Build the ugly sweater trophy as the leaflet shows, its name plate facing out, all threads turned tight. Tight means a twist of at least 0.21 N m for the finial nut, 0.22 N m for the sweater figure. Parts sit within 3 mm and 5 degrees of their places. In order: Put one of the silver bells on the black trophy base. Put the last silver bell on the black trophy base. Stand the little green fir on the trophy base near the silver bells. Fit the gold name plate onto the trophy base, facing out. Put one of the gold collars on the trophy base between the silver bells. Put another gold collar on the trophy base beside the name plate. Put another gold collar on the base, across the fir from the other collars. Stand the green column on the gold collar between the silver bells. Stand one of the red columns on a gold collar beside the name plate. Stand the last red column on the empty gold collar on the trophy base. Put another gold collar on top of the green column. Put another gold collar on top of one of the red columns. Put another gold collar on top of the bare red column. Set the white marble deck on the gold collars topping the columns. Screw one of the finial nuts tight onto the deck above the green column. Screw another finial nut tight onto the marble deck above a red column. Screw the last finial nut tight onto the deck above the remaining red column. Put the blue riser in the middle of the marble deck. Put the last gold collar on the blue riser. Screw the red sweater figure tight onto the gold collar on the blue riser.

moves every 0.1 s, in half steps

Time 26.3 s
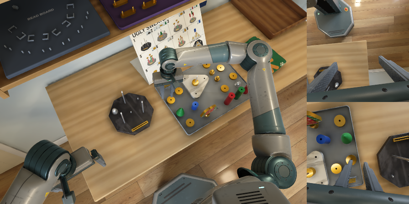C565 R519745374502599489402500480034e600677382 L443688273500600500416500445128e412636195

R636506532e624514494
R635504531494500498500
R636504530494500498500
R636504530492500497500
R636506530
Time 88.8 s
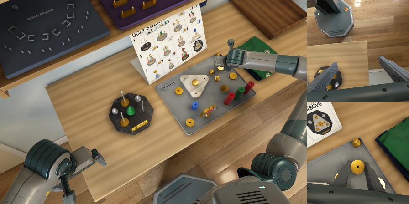C565 R593758426506589545599500487040e666682360 L443688273500600500416500445128e412636196

R452408471500474500500
R426420453500472500500
R403436439500470500500
R392452431500472500500
R387458428500470500500e439454531
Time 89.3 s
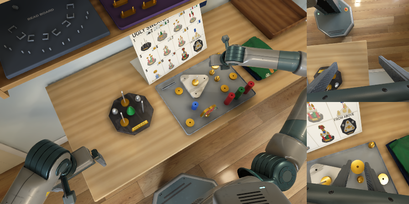C565 R577741416496589546600500508040e662677363 L443688273500600500416500445128e412636196

R385458426500470500500
R387458428500470500500
R387458428500470500500
R387458428499472502500e420454527
R388458426499472502500e415452523
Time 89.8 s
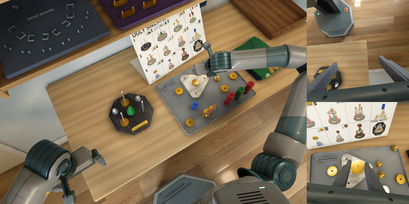C565 R553732401487589544596499529040e647667369 L443688273500600500416500445128e412636196

R387458425499470502500e412452521
R388458426500470500500e409452519
R388458426500470500500e406454515
R388458426500470500500e404456511
R387460428499470502500e402460507
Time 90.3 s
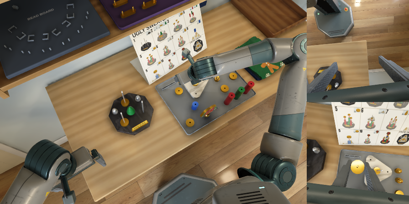C565 R529724386478589540587499549040e627656372 L443688273500600500416500445128e412636196

R387462425499470502500e399462505
R387468425499470502500e397470503
R387478425500470500500e394474501
R385490424499470502500e391482499
R387502425499470502500e392490497
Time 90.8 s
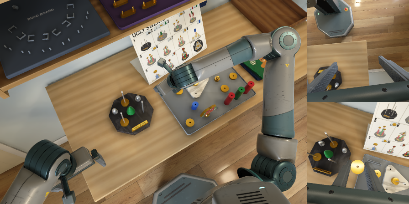C565 R504718370470589534574499567040e605649373 L443688273500600500416500445128e412636195

R393510427499472502500
R407514437499476502500
R430512450500480503500
R458506470
R482502485
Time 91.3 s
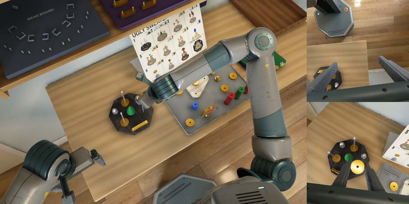C565 R485720358465589528562500578040e587649372 L443688273500600500416500445128e412636195

R496500495500498500500
hold
hold
hold
hold
R504498501
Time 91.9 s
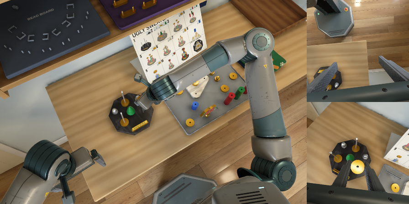C565 R484721357465589528562500579040e586649372 L443688273500600500416500445128e412636195

R506498502
hold
hold
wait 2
R503502500
R504508501500500503500
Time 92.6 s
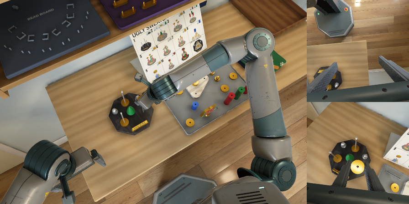C565 R485721358465589528562500579040e586649372 L443688273500600500416500445128e412636195

R504512501
R503514500
R501514498
R501516498
R503516500
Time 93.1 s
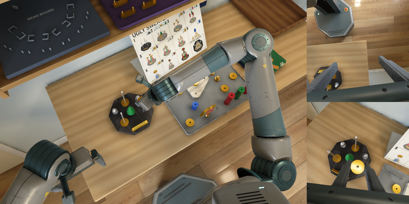C565 R485724358464589528562500579040e586651373 L443688273500600500416500445128e412636195

R503514500
hold
hold
hold
R504524498e493510503
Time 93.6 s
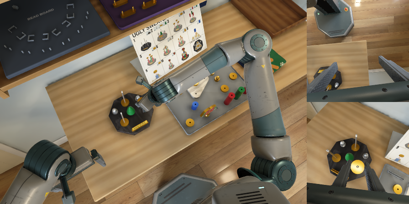C565 R485726358464589528562500579040e586653373 L443688273500600500416500445128e412636195

R503552500e488522506
R503576500
R503586500
R504590498
R504588498
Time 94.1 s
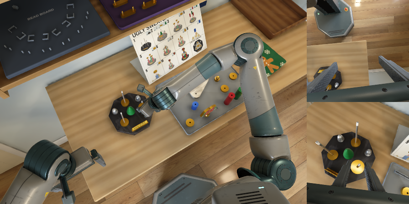C565 R485741358464589528562500579040e583660376 L443688273500600500416500445128e412636195

R501576498
R501560498e483540507
R501544498e489524505
R504532498e490520503
R503518500
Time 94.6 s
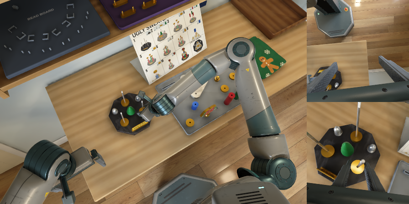C565 R485754358464589528562500579040e580668378 L443688273500600500416500445128e412636195

hold
hold
hold
hold
R503500500500500500510
hold
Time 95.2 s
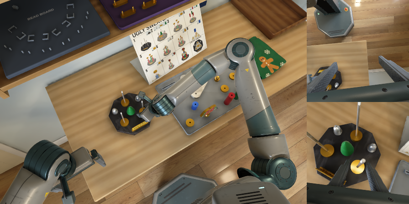C565 R485755358464589528562500579050e580669378 L443688273500600500416500445128e412636195

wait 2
R504492498500502500500
R513472492500506500500
R526448487500516500500
R559436493500532500500e524452490
R591438503500548500500e540450492
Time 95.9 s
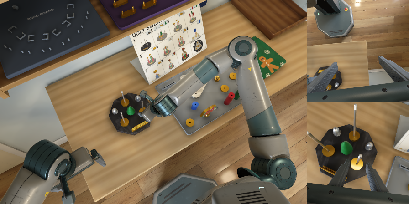C565 R487750357465589530566500575050e582664377 L443688273500600500416500445128e412636195

R619454518500556500500e559460495
R632468527500560500500e573470500
R641478533500560500500e579478499
R642482534500560500500e582484499
R642482534500560497500e584490498
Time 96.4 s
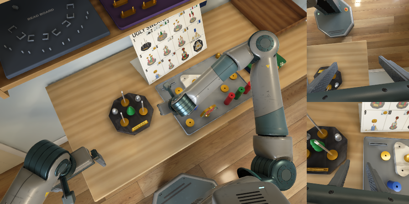C565 R516741362481589542592501539050e597658376 L443688273500600500416500445128e412636195

R642480534500560497500e587494495
R643480533500562497500e591496493
R643480533500562500500e597496488
R643482530500562500500e601500485
R643482530501560498500e603504482
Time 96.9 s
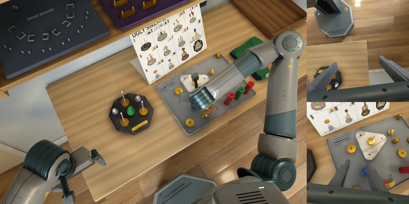C565 R545737369501589546600501496050e618656375 L443688273500600500416500445128e412636195

R644482528500560497500e605510479
R644482528500560497500e609516474
R642484527498562499500e611524471
R642490527500562497500e608530468
R642496524501562498500
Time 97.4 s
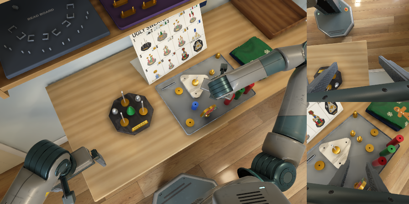C565 R575734375520589540588501453050e642660369 L443688273500600500416500445128e412636195

R642502524501562498500
R640508520501560498500
R634514519498558499500
R614518515500550497500
R591516510500540497500e556540469
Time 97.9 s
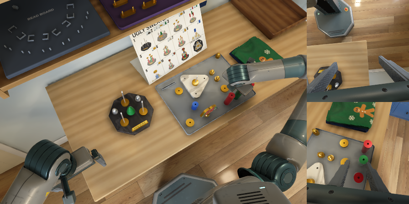C565 R603736380535589528561500421050e664672360 L443688273500600500416500445128e412636195

R555510505501524498500e532518479
R528502502e515508489
hold
hold
hold
hold
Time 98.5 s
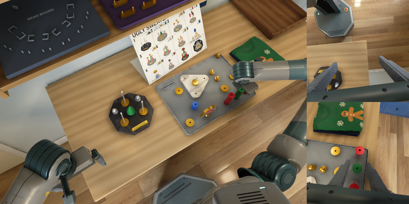C565 R610737381539589524553500415050e669675357 L443688273500600500416500445128e412636196

hold
R498498496
hold
R497498498
hold
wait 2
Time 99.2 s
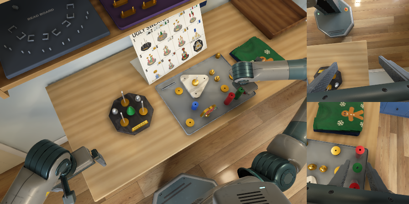C565 R610737381539589524553500415050e668675357 L443688273500600500416500445128e412636196

R501518498500500500492
R502536497
R502548497
R504548498
R502542497
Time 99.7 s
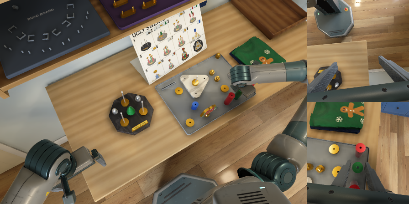C565 R610745380539589524553500415042e668678358 L443688273500600500416500445128e412636196

R501532498
R500518497
R501508498
hold
hold
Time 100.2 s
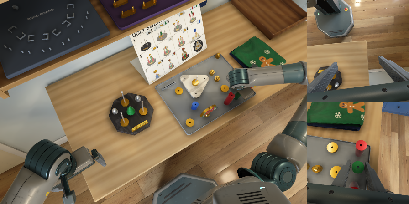C565 R610749380539589524553500415042e668679358 L443688273500600500416500445128e412636196

hold
R500498497500500500460
R498498499500500500460
R500498497500500500490
R501498498500500500490
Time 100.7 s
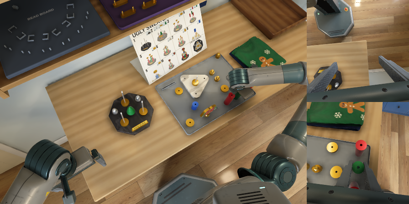C565 R610749380539589524553500415031e668679358 L443688273500600500416500445128e412636196

R501494498500500500490
R501476498
R498452499
R498430499500494500500e503474492
R494416498500488500500e500468493
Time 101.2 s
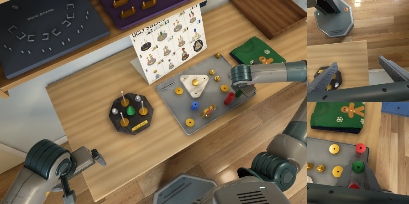C565 R610741381538589525554500416031e669678357 L443688273500600500416500445128e412636196

R470408498500480500500e480452503
R439410496501476498500e453436521
R403428495501472498500e417422537
R378450492501472498500e393420547
R364466492500474500500e378422548
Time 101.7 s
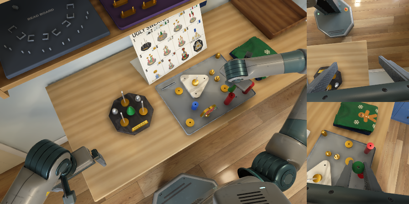C565 R593726380534589532569500427031e658664362 L443688273500600500416500445128e412636196

R359472491499474502500e372430542
R359474488499474502500e371438537
R359474488500474503500e372446529
R359472488500472503500e372452522
R359474491499472502500e374460516
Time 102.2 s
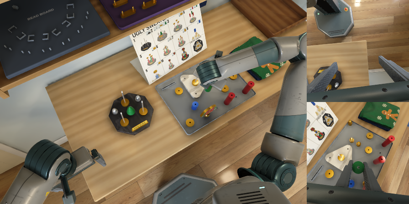C565 R563720378527589537581500442031e630650369 L443688273500600500416500445128e412636196

R359474491499472502500e375466510
R360474490499474502500e376472506
R359472488502474501500e378474500
R360472490502474501500e380480496
R359472491502472501500e384482491
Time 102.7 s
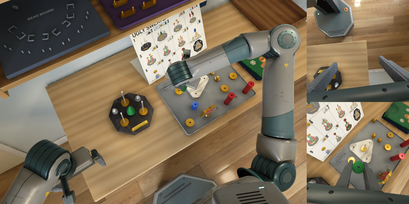C565 R532715376520589541591499458031e603644370 L443688273500600500416500445128e412636196

R359474491500472503500e387488486
R360474490500474503500
R360474490500474503500
R360472490500474503500
R360474490502472501500
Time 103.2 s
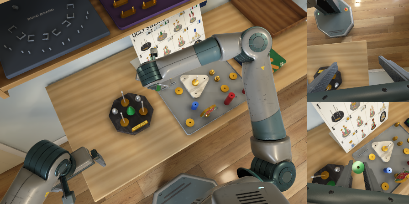C565 R502710375511589544597499477031e579641366 L443688273500600500416500445128e412636195

R360474490502472501500
R362478491502472501500
R362488491500474503500
R368502493500474503500
R387512494500476503500
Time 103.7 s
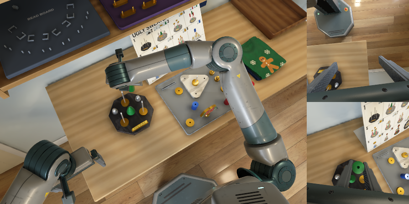C565 R472707372502589545600499496031e556644359 L443688273500600500416500445128e412636195

R413518495502480501500
R448514498
hold
hold
hold
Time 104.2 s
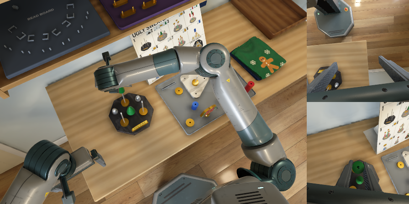C565 R463710372499589546600500503031e547648356 L443688273500600500416500445128e412636196

hold
hold
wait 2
R506498499e501496498
hold
R506498499
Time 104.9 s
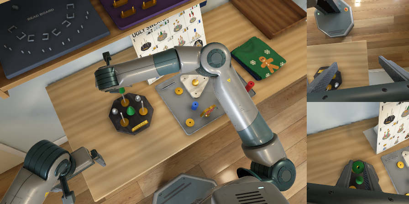C565 R463710372499589546600500503031e548647356 L443688273500600500416500445128e412636195

hold
hold
R502502501502500501500
R500506500
R500512500
R500514500
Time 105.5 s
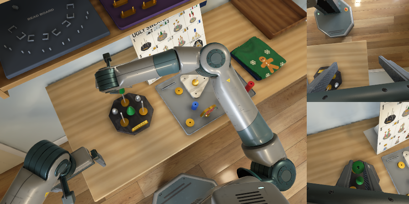C565 R463711372499589546600500503031e548647356 L443688273500600500416500445128e412636195

R503514500
R503514500
R503516500
R503514500
hold
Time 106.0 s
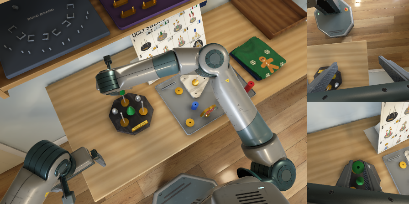C565 R463714372499589546600500503031e547649357 L443688273500600500416500445128e412636195

hold
hold
R504502501
R506500499
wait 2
R506500499500500500500
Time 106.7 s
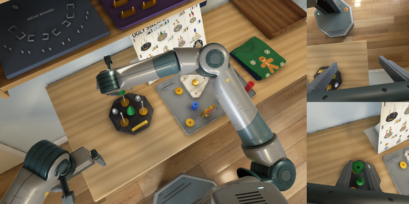C565 R463714372498589546600500503031e548649357 L443688273500600500416500445128e412636196

hold
R503500500
hold
hold
R501524498
R501548498
